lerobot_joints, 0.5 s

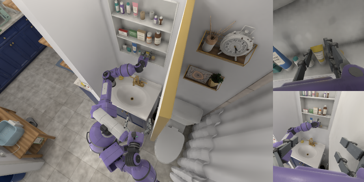R joints 104 77 0 126 -66 72 42, 321 -34 1557, 41 87 -28, 88 -45 -12, 128. L joints 46 91 -3 99 -154 81 60, 628 633 1344, 61 74 -27, 75 -65 -9, 48. Torso joints 486. Camera 291 -248 2448, 8 42 -90, 95 -30 -6
{"right_j1.pos": 103.9, "right_j2.pos": 76.9, "right_j3.pos": 0.0, "right_j4.pos": 126.3, "right_j5.pos": -65.8, "right_j6.pos": 72.0, "right_j7.pos": 42.0, "right_grip.pos": 100, "left_j1.pos": 46.0, "left_j2.pos": 90.7, "left_j3.pos": -2.6, "left_j4.pos": 99.2, "left_j5.pos": -154.5, "left_j6.pos": 80.9, "left_j7.pos": 60.0, "left_grip.pos": 37, "t1.pos": 486.0}

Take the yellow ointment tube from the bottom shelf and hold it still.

{"right_j1.pos": 103.9, "right_j2.pos": 76.9, "right_j3.pos": -0.1, "right_j4.pos": 126.3, "right_j5.pos": -65.8, "right_j6.pos": 72.0, "right_j7.pos": 42.0, "right_grip.pos": 100, "left_j1.pos": 45.9, "left_j2.pos": 90.8, "left_j3.pos": -2.5, "left_j4.pos": 99.2, "left_j5.pos": -154.4, "left_j6.pos": 80.9, "left_j7.pos": 60.1, "left_grip.pos": 8, "t1.pos": 486.0}
